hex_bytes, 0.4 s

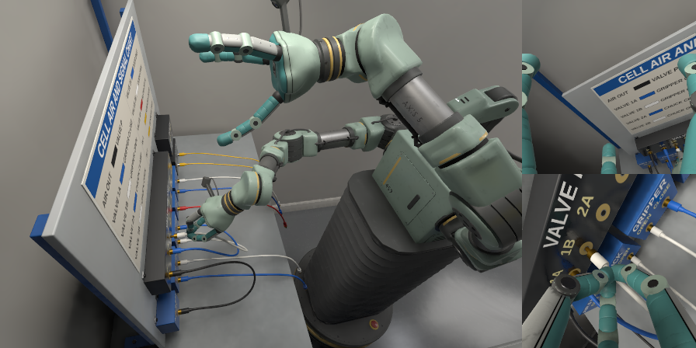R -138 659 375, -69 71 -10, 71 70 11, 0, tips 0 -1 145, 5 6 148, -8 3 147. L -52 196 347, -96 17 -21, -21 0 98, 142, tips 0 82 147, 71 -41 147, -71 -41 147. Base. Camera 1732, 6 74 67, 100 -8 0

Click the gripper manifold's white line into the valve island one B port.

8037C382E8008008008EE800800800800800800800800800800800800800800800000800800800800800800800800800800800800
